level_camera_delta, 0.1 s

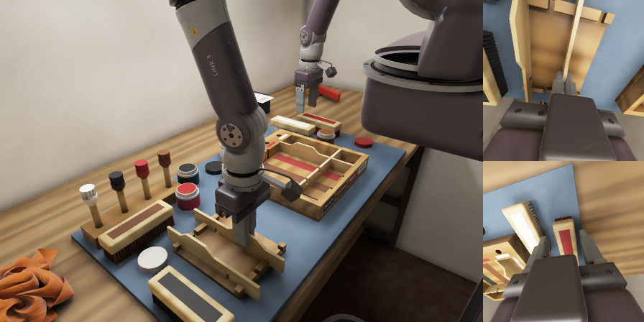R 212 381 1022, 0 100 1, 69 0 72, 62. L -2 421 445, 0 100 0, 64 0 77, 5. Base. Camera 1276, -1 50 87, 100 2 0

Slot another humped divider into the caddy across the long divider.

R500500500 L500500500500500500495 B500500500
